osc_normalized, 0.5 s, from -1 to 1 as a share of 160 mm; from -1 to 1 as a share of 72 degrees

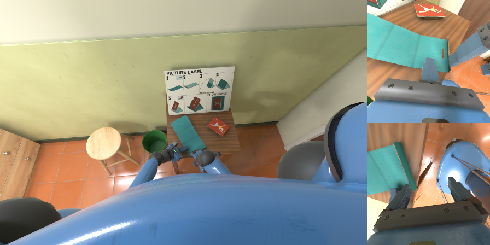R 272 -128 791, 17 6 -98, -93 -33 -18, 94. L 365 -79 780, 29 -78 -55, -94 -34 0, 0. Base. Camera 89 -11 1701, 44 -8 -89, -19 -98 0

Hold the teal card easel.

[0.495, 0.000, 0.241, 0.024, -0.069, 0.000, -1.00, -0.002, -0.001, 0.003, 0.000, 0.000, 0.000, 1.00, 0.000, 0.000, 0.000]
